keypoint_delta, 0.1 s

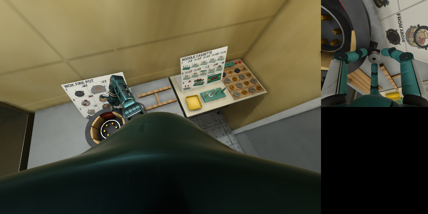R -296 774 356, 1 100 1, 64 -1 77, 41, tips 0 -29 152, 25 14 152, -25 15 152. Base. Camera 911, 0 91 41, 100 0 0

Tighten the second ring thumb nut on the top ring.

R500500500516500503483501493t500508500i492495500m508496500 B500500500
